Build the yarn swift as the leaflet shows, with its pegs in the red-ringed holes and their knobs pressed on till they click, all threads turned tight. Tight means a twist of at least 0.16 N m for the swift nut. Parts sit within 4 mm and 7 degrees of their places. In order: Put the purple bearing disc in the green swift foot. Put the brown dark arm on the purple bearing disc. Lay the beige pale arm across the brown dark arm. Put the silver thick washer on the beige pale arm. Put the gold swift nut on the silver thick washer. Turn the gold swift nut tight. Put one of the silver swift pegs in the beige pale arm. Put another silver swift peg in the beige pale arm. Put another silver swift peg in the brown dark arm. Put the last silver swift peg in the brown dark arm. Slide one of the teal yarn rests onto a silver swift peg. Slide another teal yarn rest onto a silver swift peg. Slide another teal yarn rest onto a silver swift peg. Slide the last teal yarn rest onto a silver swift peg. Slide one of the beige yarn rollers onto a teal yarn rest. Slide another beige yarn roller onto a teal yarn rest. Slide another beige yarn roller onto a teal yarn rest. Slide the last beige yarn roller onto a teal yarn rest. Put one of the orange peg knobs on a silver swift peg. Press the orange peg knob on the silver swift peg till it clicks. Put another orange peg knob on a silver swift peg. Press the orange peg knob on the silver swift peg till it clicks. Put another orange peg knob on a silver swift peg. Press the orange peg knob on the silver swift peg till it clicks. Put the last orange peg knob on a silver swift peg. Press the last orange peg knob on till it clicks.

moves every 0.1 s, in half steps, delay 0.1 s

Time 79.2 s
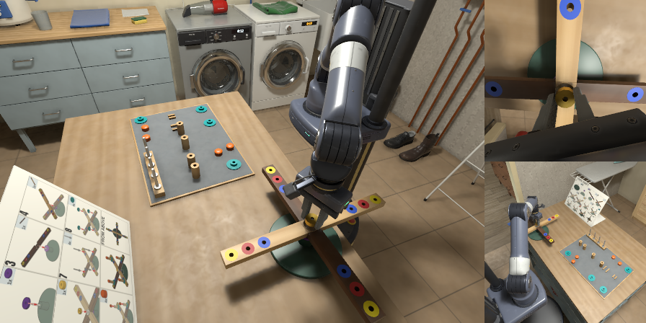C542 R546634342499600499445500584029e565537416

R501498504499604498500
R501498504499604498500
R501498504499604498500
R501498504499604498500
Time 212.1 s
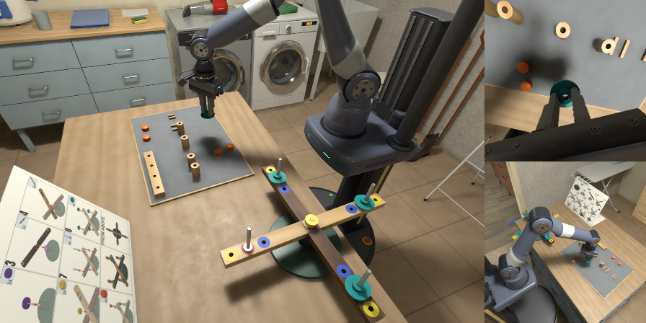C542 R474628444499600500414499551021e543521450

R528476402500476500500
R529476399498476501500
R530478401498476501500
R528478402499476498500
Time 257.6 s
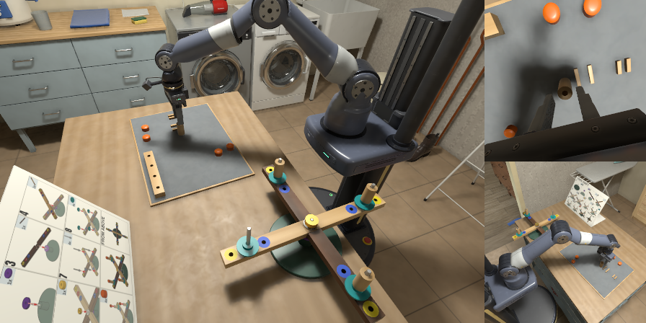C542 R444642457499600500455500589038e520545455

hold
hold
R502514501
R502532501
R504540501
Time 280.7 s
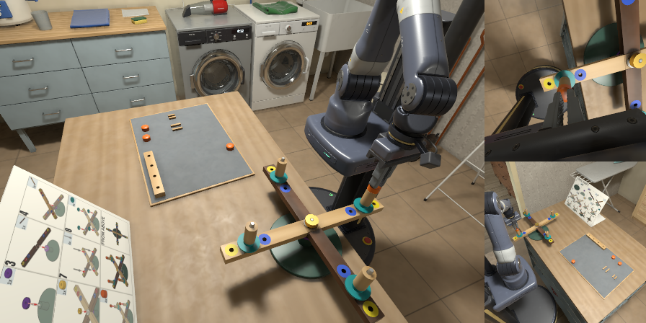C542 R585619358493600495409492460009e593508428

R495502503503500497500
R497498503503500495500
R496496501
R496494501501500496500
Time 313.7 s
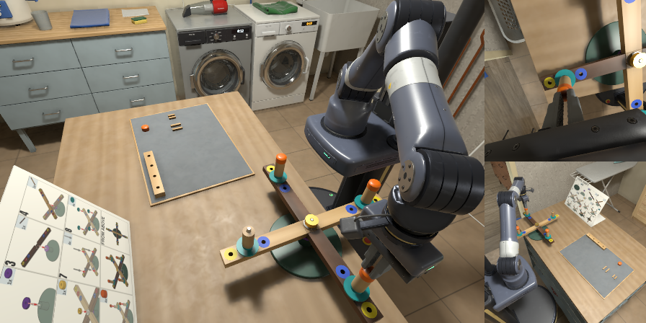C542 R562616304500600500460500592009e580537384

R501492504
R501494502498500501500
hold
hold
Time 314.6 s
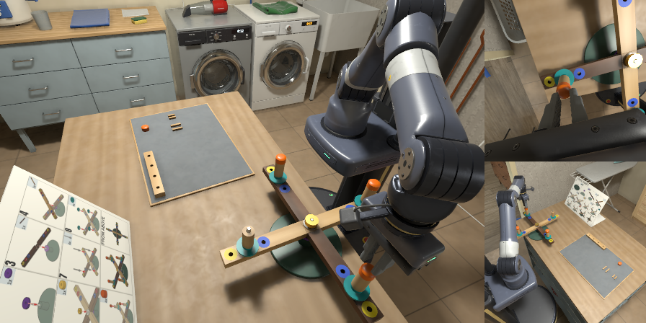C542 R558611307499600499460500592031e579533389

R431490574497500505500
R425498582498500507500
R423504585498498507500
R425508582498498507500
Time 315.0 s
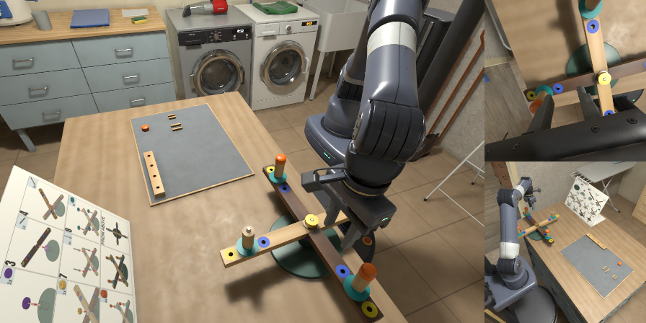C542 R544610322496600497460501591040e574524401

R423510583498500507500
R427510582498500507500
R427512582498500507500
R426514580498500507500
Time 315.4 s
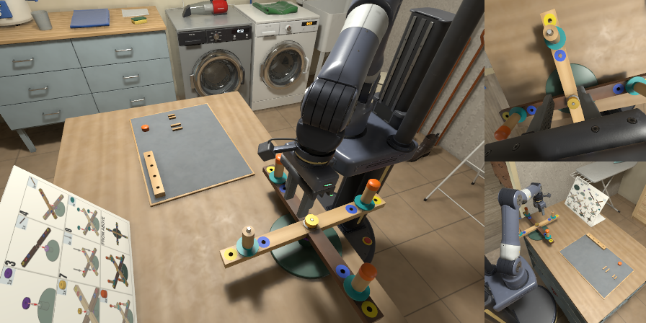C542 R525613342491599495459501591040e570519411

R425516582498500507500
R425514582498500507500
R424514580498500507500
R424516580498500507500
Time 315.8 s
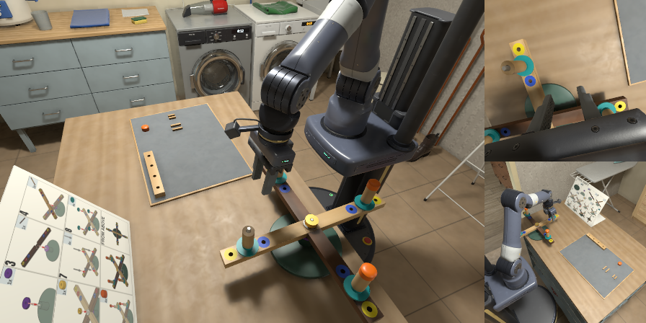C542 R508617359486599493459501591040e565517419

R427518582498500507500
R426518580498500507500
R425518582498498507500
R425518582498498507500
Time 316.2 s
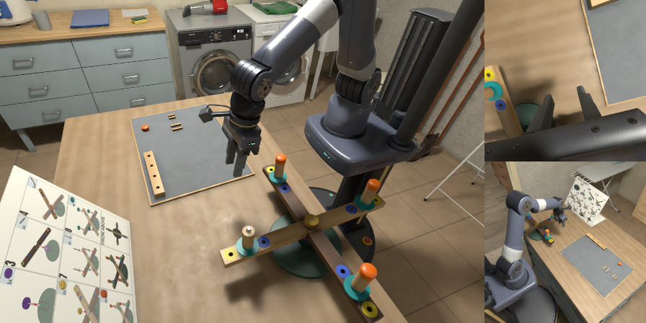C542 R491621376482598491458501591040e559517425

R425518582498500507500
R425520582500500506500
R424520580498500507500
R426520580498500507500
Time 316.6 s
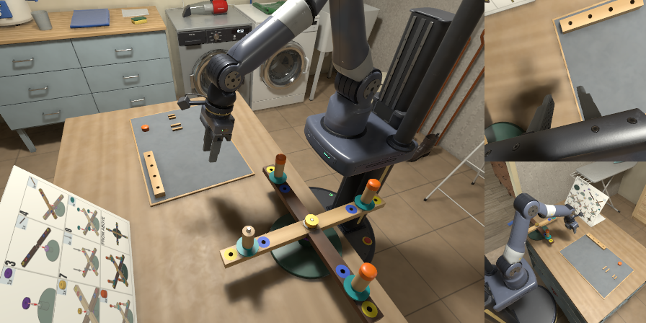C542 R474625394477597489457500591040e550520431

R425520582498500507500
R426520578498500507500
R424520580498500509500
R426520580498500509500
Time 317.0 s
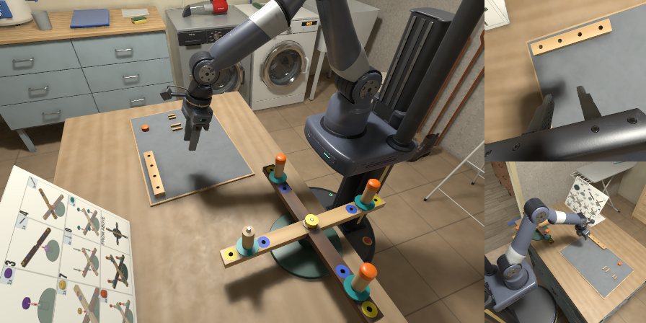C542 R459629409473596487457500590040e540525437

R426522580498500507500
R426522580498500507500
R426522580497500505500
R430522579
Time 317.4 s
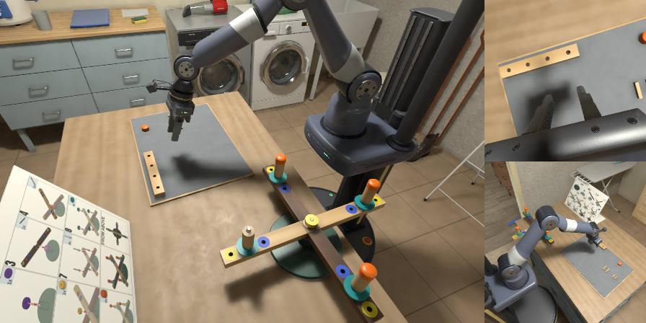C542 R442635426469594486457500590040e529534445

R428524579501500502500
R429524577
R428524579501500502500
R428524579
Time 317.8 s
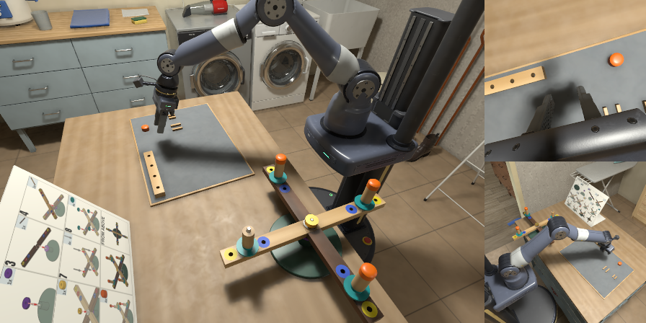C542 R426640443469594485457500590040e518548454

R433526574
R441526567
R456520551
R471514532
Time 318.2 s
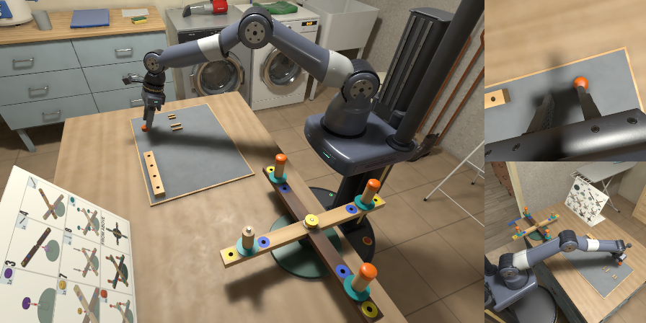C542 R410647460468594485457500590040e510566461

R487508514
R497504505
hold
hold
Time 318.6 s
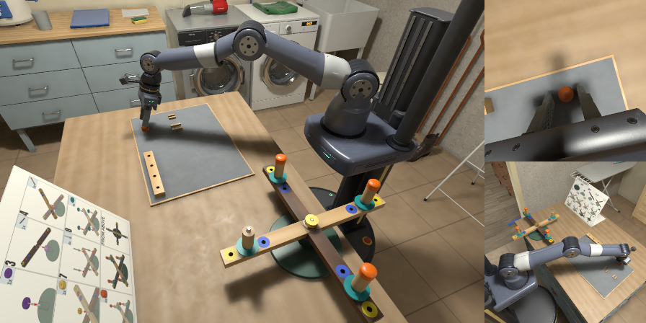C542 R408648462468594485457499590040e509570462

hold
hold
R503498497
hold
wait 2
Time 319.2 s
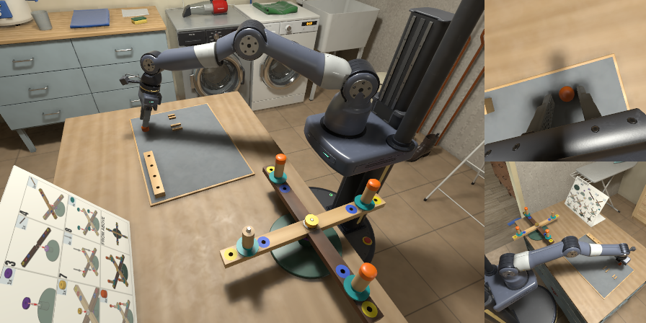C542 R409648461468594485457499590040e509570462

R502508499
R502520499
R502526499498498501500
R502524499
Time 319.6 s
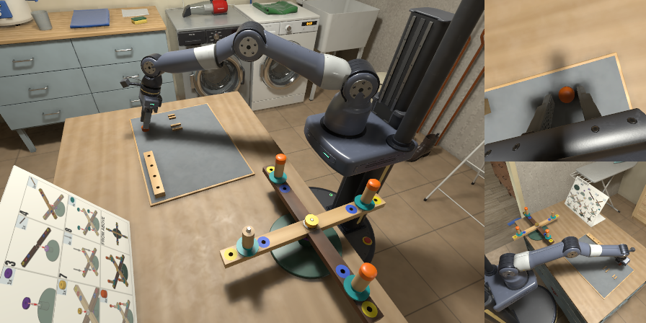C542 R409653461468593485456500590040e508572462

R502516499
R502506499
hold
hold
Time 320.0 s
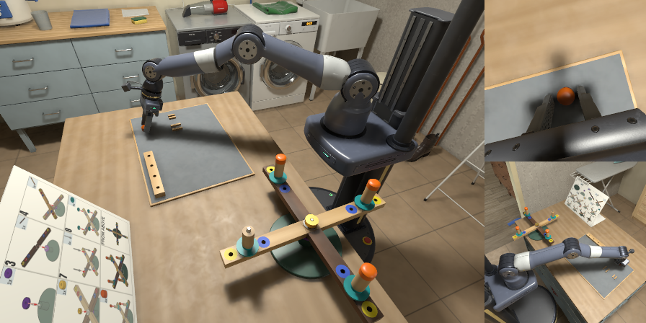C542 R409655461468593484456500590040e508573462

R502498499500500500460
hold
hold
hold
hold
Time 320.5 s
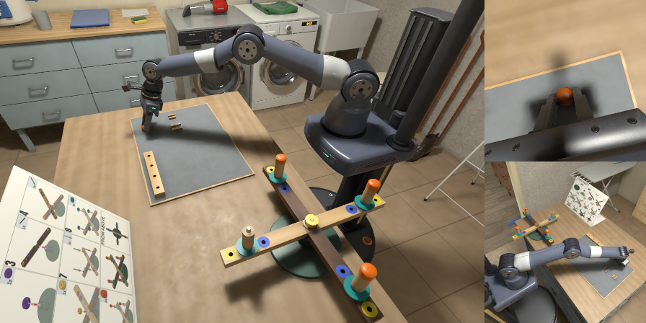C542 R409655461468593484456500590027e508573462

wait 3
R502482499
R507464494
R523452471500494500500
R541454444500484500500
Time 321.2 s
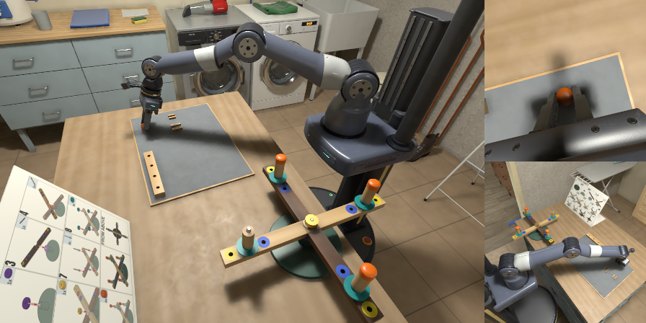C542 R411649459468593484455500589027e510567461

R554454423500476500500
R560460416500474500500
R564462413500472500500
R565466410500470500500
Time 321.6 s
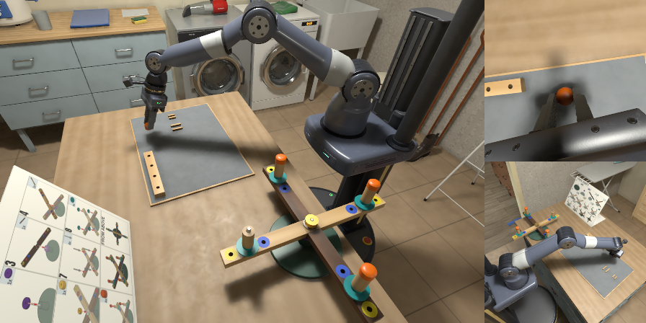C542 R423640441471593478439499579027e517549454

R565468410500470500500
R564470413499470498500
R564470413499470498500
R564470413500470500500
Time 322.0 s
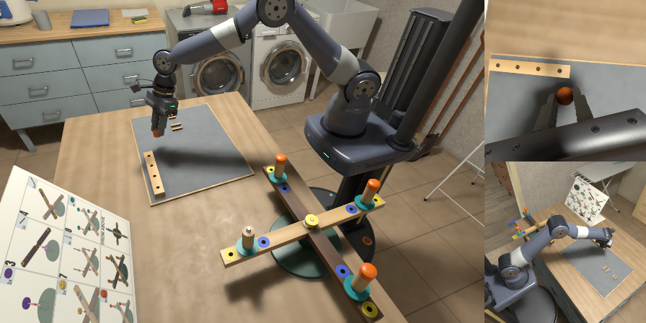C542 R437634421477594473422499563027e525539446

R565470410500470500500
R565470410499470498500
R564472413498470499500
R564474413498470501500
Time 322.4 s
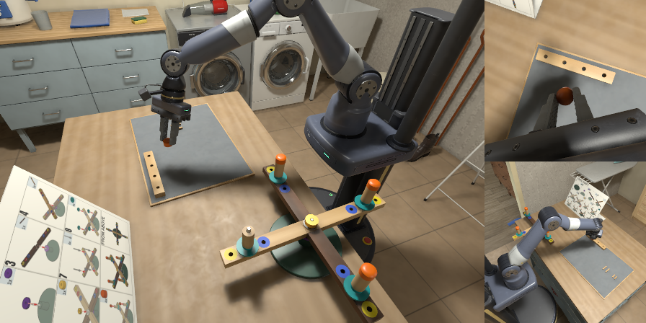C542 R451627401484593468410500543027e533531438

R564474415500472500500
R566472412500470500500
R566474412500470500500
R566474412499470498500
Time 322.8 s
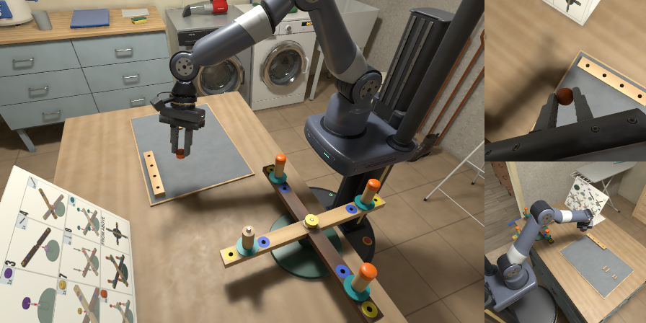C542 R464623384490594466403499525027e540527430

R564476415499470498500
R566474412498470501500
R566476412498470501500
R566476414500470500500
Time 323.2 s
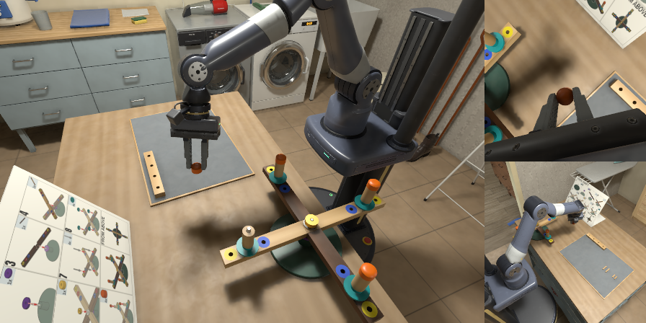C542 R478617365498594465400499502027e546525423

R564478415500472500500
R564476415498472499500
R566478414499470498500
R564480415500470500500
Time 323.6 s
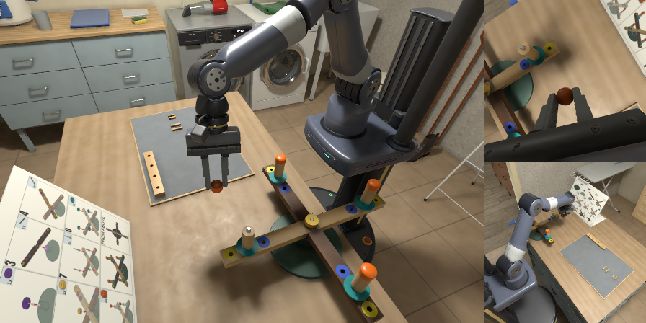C542 R492613346507594465402500481027e550526415

R561484418498472501500
R557486425498476501500
R543492445500484500500
R528498466
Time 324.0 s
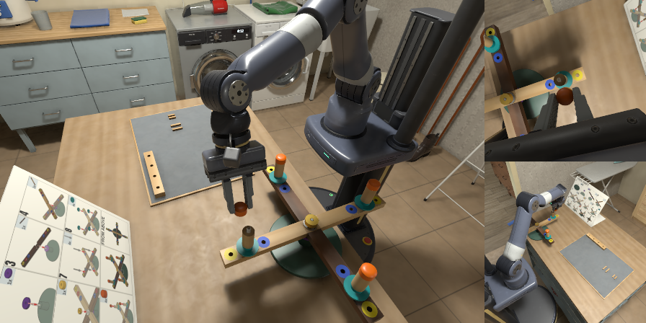C542 R506610327513594468408499461027e553530406

R512502484
R503500497498500499500
hold
hold
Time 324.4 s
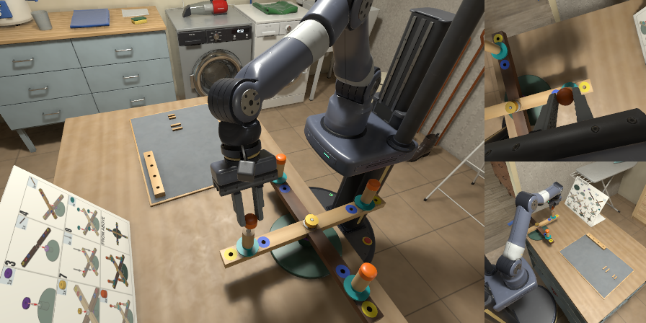C542 R508610325514593467408500460027e553531405

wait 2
R501498504
R500498506
R500498506
hold
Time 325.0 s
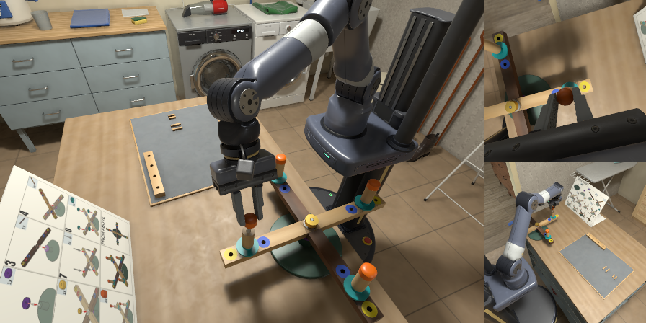C542 R508610325514593467408500460026e553530405

hold
R501516504
R499532504501500502500
R499530502
R501516502
